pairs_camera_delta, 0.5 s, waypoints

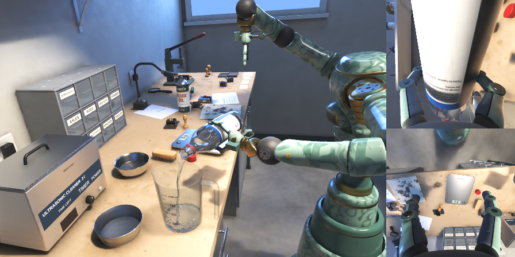R 188 -242 997, 8 91 41, -25 41 -87, 83, tips 0 -50 96, 0 49 97. L 52 17 767, -77 -21 61, 8 91 41, 55, tips 0 33 95, 0 -33 97. Camera 519, -7 -91 -41

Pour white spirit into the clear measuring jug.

R: position x=+0 y=+0 z=+0 rotation rx=+0.0 ry=+0.0 rz=+0.1 | L: position x=+0 y=-1 z=+0 rotation rx=+0.5 ry=+0.1 rz=-0.3 grip=-15 thumb thumb_x=+0 thumb_y=-41 thumb_z=-15 index index_x=+0 index_y=+53 index_z=-33
